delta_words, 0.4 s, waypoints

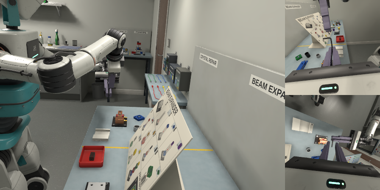R -130 266 971, -13 82 56, -18 -58 80, 24. L -148 341 1027, 20 36 -91, -98 1 -21, 4. Base. Camera 497, 2 31 95, 100 -6 0

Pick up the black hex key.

R left 5 down 35 away 24 tipaway 0 L right 0 close 4
